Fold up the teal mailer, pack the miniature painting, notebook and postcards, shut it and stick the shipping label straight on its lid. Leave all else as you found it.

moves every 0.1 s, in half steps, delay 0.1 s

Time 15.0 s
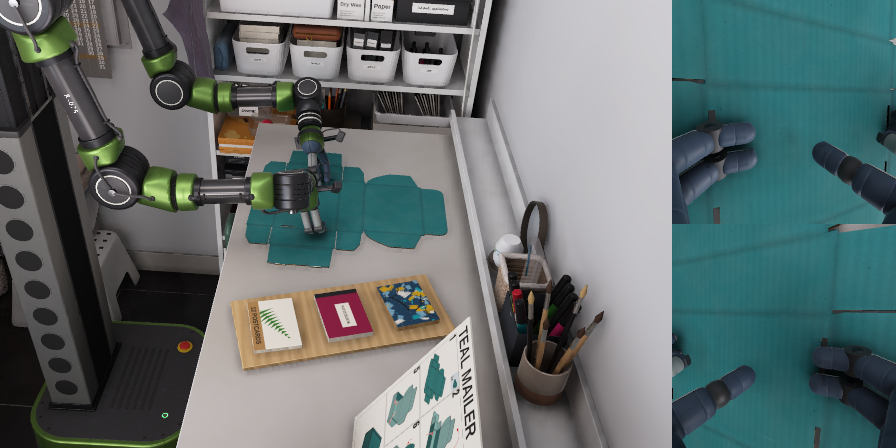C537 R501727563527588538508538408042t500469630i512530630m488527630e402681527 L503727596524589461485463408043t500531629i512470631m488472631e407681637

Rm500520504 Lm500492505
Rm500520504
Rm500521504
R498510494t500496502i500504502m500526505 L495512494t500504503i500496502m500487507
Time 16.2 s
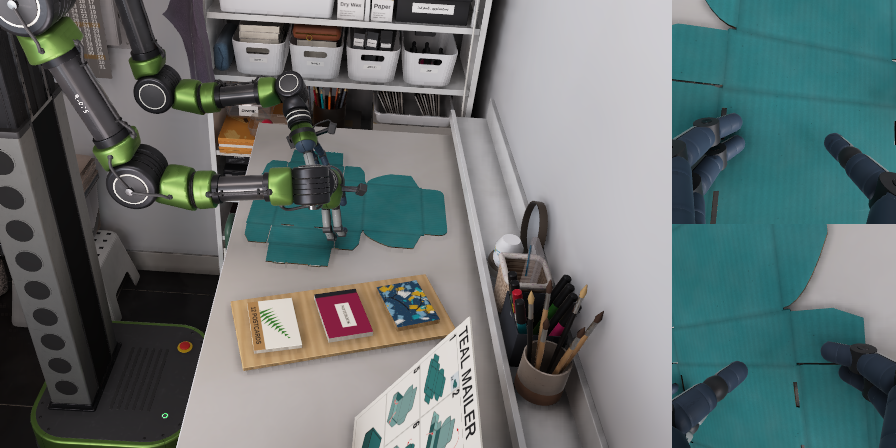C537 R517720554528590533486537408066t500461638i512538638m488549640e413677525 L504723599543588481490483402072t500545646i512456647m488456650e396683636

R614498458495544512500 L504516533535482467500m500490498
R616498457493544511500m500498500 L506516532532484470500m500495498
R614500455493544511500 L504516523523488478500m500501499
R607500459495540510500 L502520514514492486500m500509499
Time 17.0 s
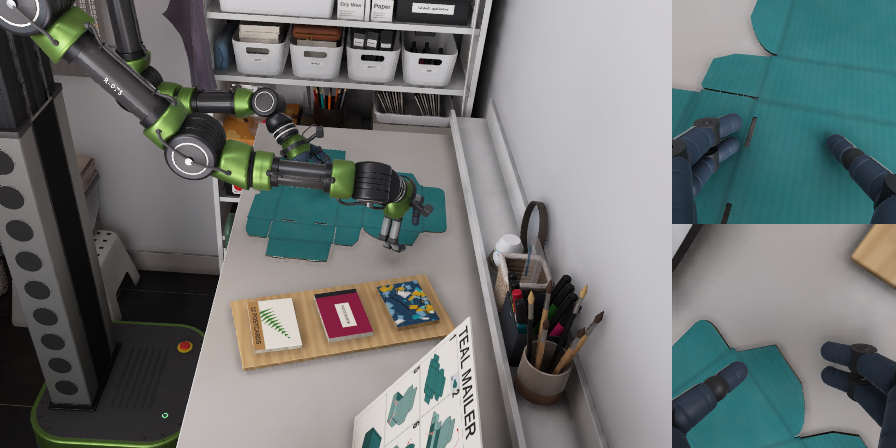C537 R552720540526595516443529423060t500461638i512538638m488538639e442658523 L506726606566575509503509400075t500546644i512456647m488453647e385684637

Lm500505500
L498534507m500506500
L498534507505498506500m500507500
Lt500498502m500507500
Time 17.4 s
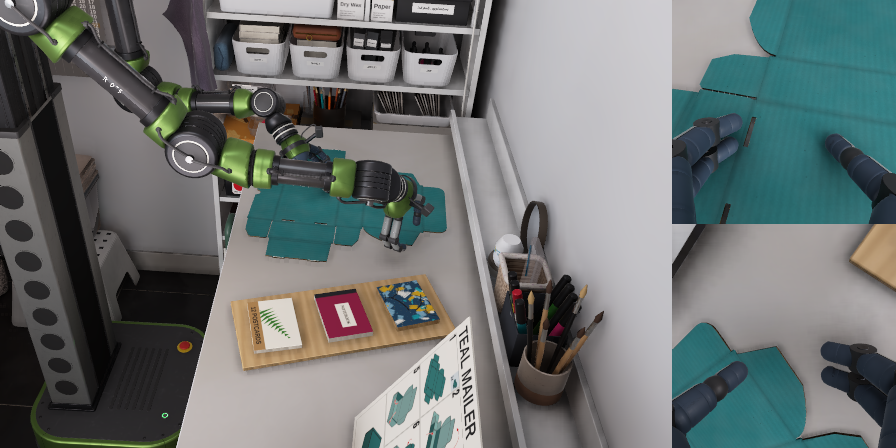C537 R552720540526595515443528423060t500461638i512538638m488538639e443658523 L506726606566574508503508400075t500546645i512456647m488452647e385684637

Lm500508500
hold
Lm500509500
R504502502 Lt500496500i500502500m500504500
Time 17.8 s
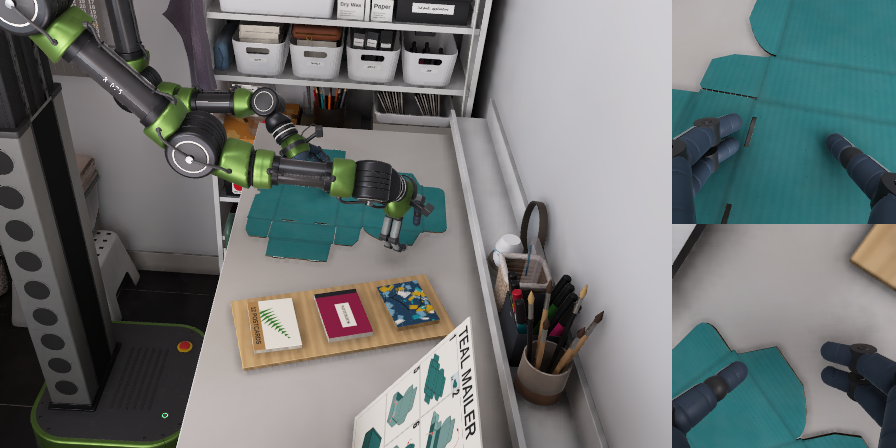C537 R552720540527595515443528423060t500461638i512538638m488538639e443658523 L506726606566575507502507400075t500546645i512456647m488453646e385684637

R507504502 Lt500493500i500505500m500506500
R507504502 Lt500491500i500506500
Lt500492500
Lt500494501i500501500
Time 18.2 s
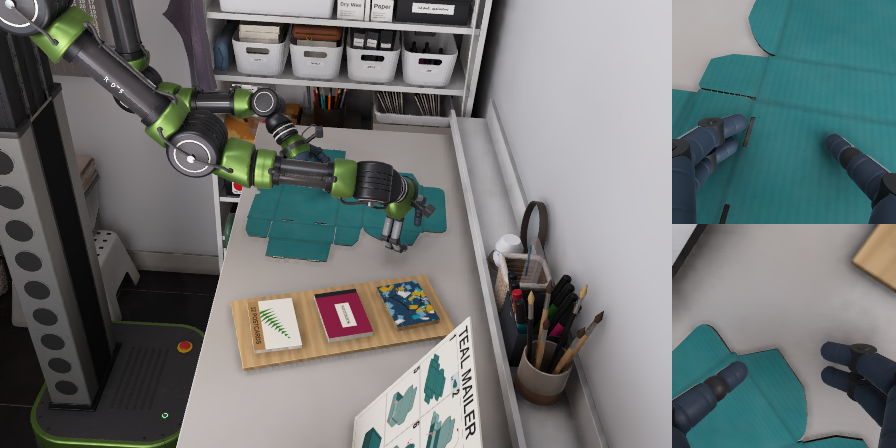C537 R553721540527595515443528423060t500461638i512538638m488538639e443657523 L506726606566575507502508400072t500545645i512460647m488451646e385684637

Lm500507501
Lt500495501i500499500
R502502506 L499526508t500496501m500506501
R501500523500504500500 L502490514i500499500
R498498541500510500500 L505454525507500505500
R496496538 L511444541505504503500
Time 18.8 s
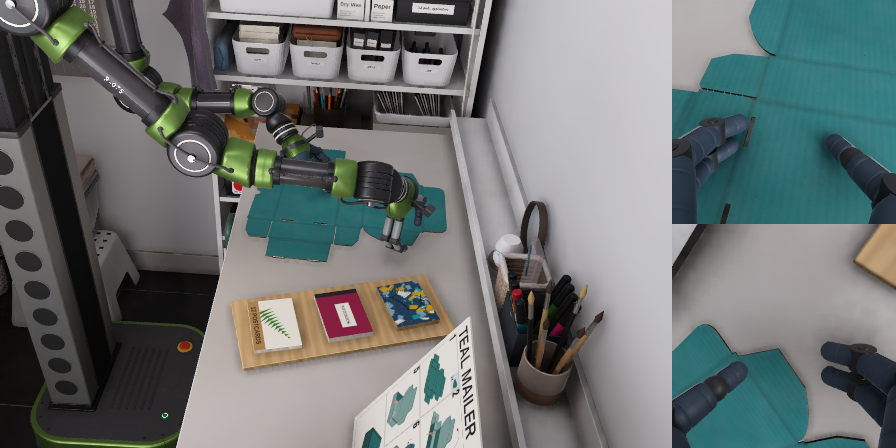C537 R553721541527595515443528423060t500461638i512538638m488538639e443658524 L506726606565575508502508400072t500546645i512460647m488453647e385684637

R494494524 L513454549503508500500t500503500i500496500m500501500
L505500540t500504500
L503516521
hold
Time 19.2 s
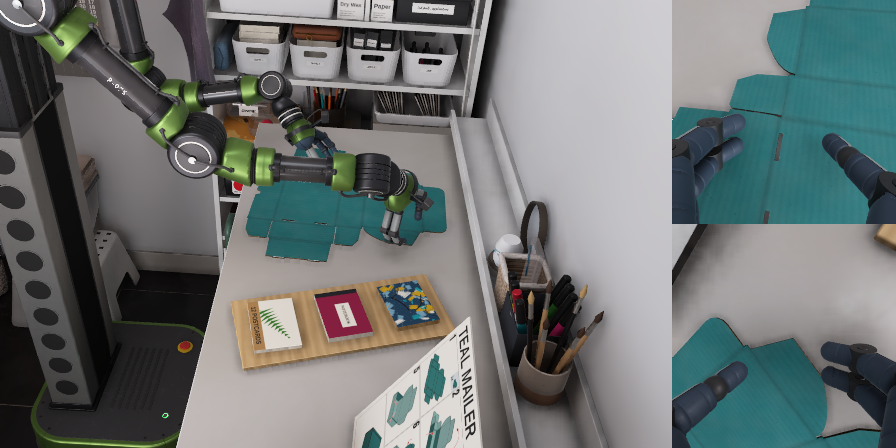C537 R553720546527595514440528425060t500461638i512538638m488538639e441660526 L508719614565576507499510401070t500544646i512458647m488456647e387684637

hold
hold
hold
R494496500 L497510500
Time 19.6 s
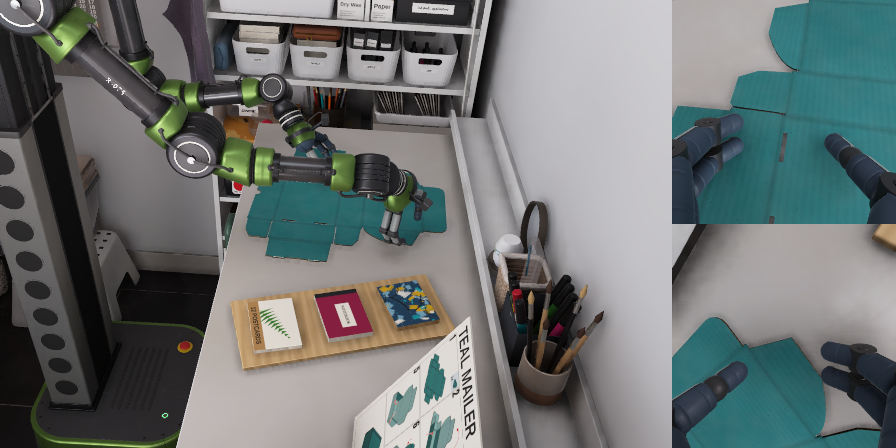C537 R553720546527595514440528425060t500461638i512538638m488538639e441660526 L509722615565576507499510401071t500545646i512457647m488456647e387684637

R490494498 L496522498
R492496497 L497530497
L499530498
R496500498 L499530498
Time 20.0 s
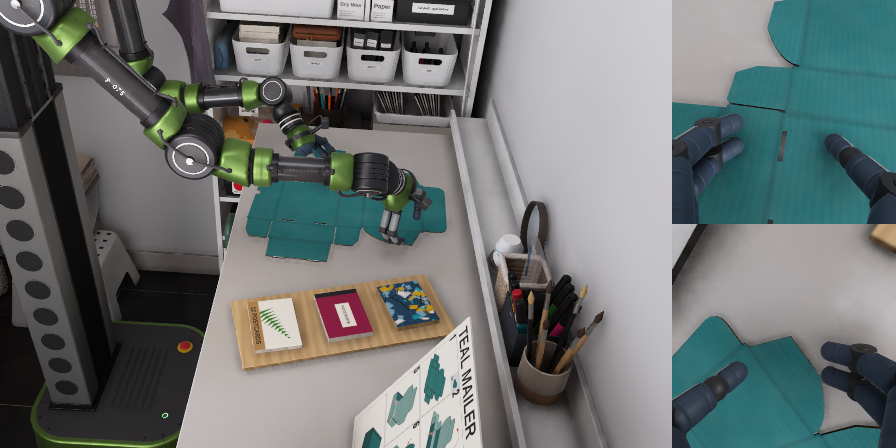C537 R552720546527595514440528425060t500461638i512538638m488538639e440660526 L508725614565576507499511401071t500545646i512457647m488456647e387684637

L498532501
L497532503
hold
Lt500503501
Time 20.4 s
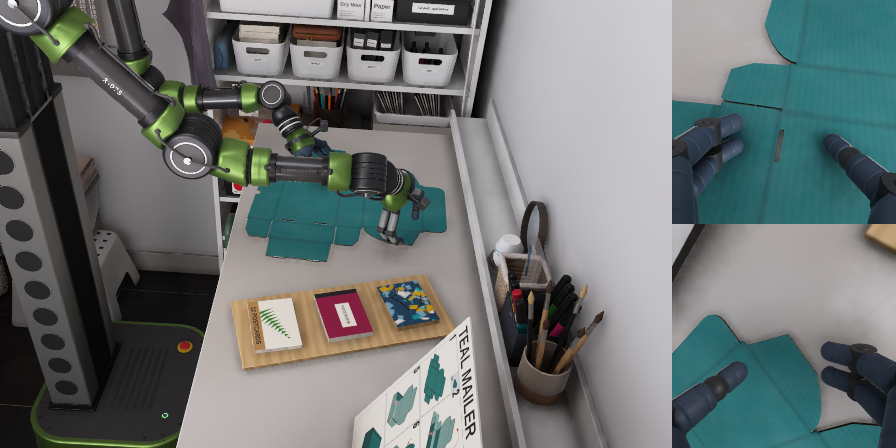C537 R551720545527595514440528425060t500461638i512538638m488538639e440660526 L509726614566575506499509400070t500543645i512457647m488456647e387684637

hold
Lt500504501
hold
Lt500505501
hold
R500498503 Lt500505502
Lt500506502m500500501
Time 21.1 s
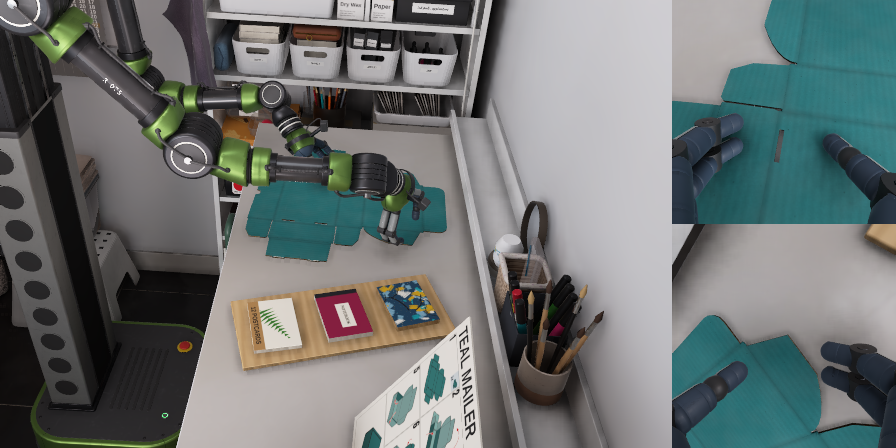C537 R551720545527595514440528425060t500461638i512538638m488538639e441660526 L509726614566575505499508400070t500543645i512457647m488456646e387684637

hold
Lm500499500
Lt500507501m500499500
hold
R502512499
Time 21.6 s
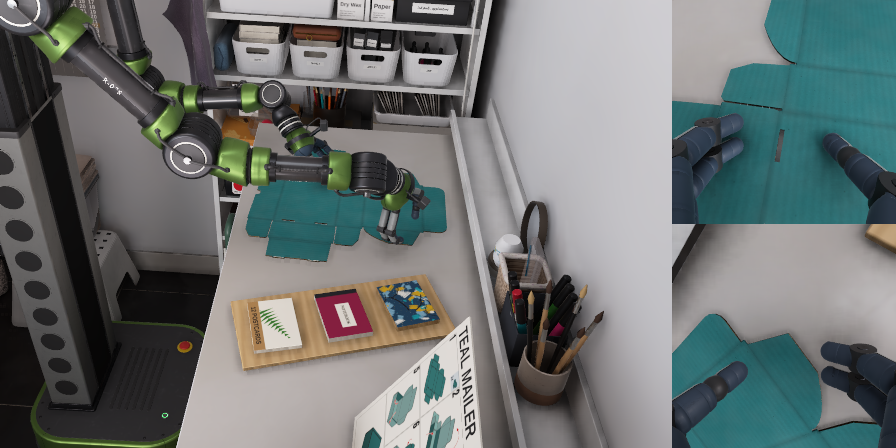C537 R551719546527595514440528425060t500461638i512538638m488538639e440660526 L509726614566575505498508400070t500543646i512457647m488457646e387684637

R504530499501500502500 Lt500508500
R506542498
R507542499
R505532503 Lm500498501
